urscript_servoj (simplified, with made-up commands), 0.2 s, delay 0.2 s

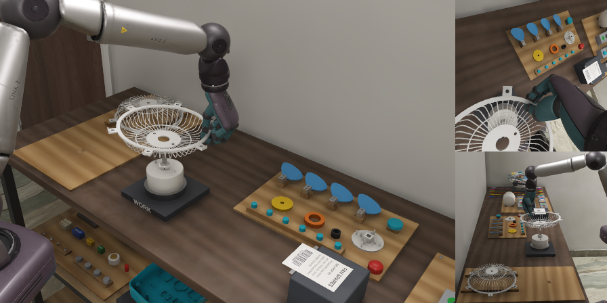R joints 15 35 -34 76 16 70 38, 495 -289 187, -4 53 -85, 6 -85 -53, 0, tips 15 41 123, 24 50 125, 6 50 124, -10 43 56, -22 42 51. Torso joints 635. Base. Camera -455 -595 751, 83 22 -52, 28 -96 3
servoj([0.2547, 0.6124, -0.5856, 1.3271, 0.2827, 1.2300, 0.6708])
rq_move(255)
set_thumb([0.015, 0.041, 0.123])
set_index([0.024, 0.050, 0.125])
set_middle([0.006, 0.050, 0.124])
set_ring([-0.010, 0.043, 0.056])
set_little([-0.022, 0.042, 0.051])
set_torso([0.635])
set_base([0.000, 0.000, 0.0000])

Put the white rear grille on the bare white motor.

servoj([0.2033, 0.5941, -0.6082, 1.3800, 0.2366, 1.1626, 0.6959])
set_thumb([0.024, 0.087, 0.089])
set_index([0.015, 0.023, 0.108])
set_middle([0.004, 0.028, 0.109])
